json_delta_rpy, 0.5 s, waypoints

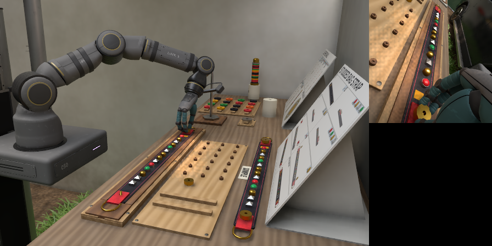R 444 243 815, 1 0 -100, -32 -95 0, 15, tips 11 25 104, 21 53 105, 5 53 105. Base. Camera 778 -741 1140, -32 91 -28, 94 33 1

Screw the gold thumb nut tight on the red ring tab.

{"arm": {"position": {"x": -1.1, "y": -0.2, "z": -0.6}, "rotation": {"roll": -0.1, "pitch": 0.6, "yaw": -10.2}, "grip": 0.00, "thumb": {"thumb_x": 3.9, "thumb_y": 15.4, "thumb_z": -5.1}, "index": {"index_x": -2.1, "index_y": -10.1, "index_z": -3.5}, "middle": {"middle_x": -0.1, "middle_y": -6.5, "middle_z": -2.4}}}
